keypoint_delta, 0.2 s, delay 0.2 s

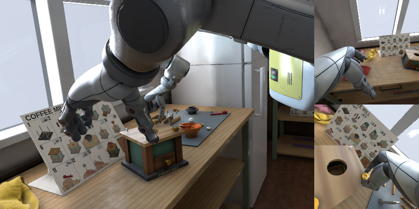R -34 315 1095, 1 100 -1, -95 1 31, 9, tips 16 32 134, 17 68 136, 7 48 71, -11 45 62. L -75 131 426, 8 86 50, 94 10 -32, 104, tips 9 10 133, 25 -112 135, 6 -113 135, -11 -113 131. Base. Camera 473, -2 23 97, 100 8 0

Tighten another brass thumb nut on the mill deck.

R502501498476501493520500513t501511497i502486495m500501496r500502498 L500500499 B500500500
